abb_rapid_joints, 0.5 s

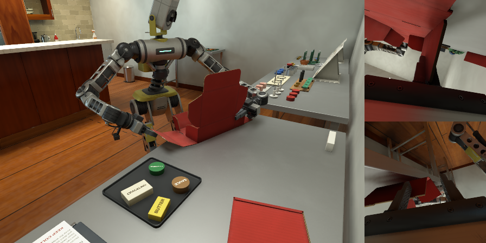R joints 22 52 -23 85 107 -85 94, 413 -254 843, -5 79 -62, -100 -6 0, 61. L joints 44 30 -35 50 120 -80 88, 542 152 865, 7 -96 -26, 100 9 -5, 3. Torso joints 398. Base. Camera 1248 -604 1301, -77 48 -42, 53 85 -1
T_ROB_R: MoveAbsJ [21.6,51.7,-22.9,85.1,106.5,-85.3,94.1], vmax, fine, tool0;
T_ROB_R: g_MoveTo 61.4;
T_ROB_L: MoveAbsJ [43.5,29.6,-35.3,50.3,120.0,-80.1,87.7], vmax, fine, tool0;
T_ROB_L: g_MoveTo 2.6;
Set_torso [398.0];
Set_base [0.0,0.0,0.0];

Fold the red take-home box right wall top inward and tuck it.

T_ROB_R: MoveAbsJ [22.9,56.2,-25.2,113.6,92.5,-75.1,122.5], vmax, fine, tool0;
T_ROB_R: g_MoveTo 104.0;
T_ROB_L: MoveAbsJ [43.4,29.3,-35.3,50.0,120.0,-80.2,87.3], vmax, fine, tool0;
T_ROB_L: g_MoveTo 0.1;
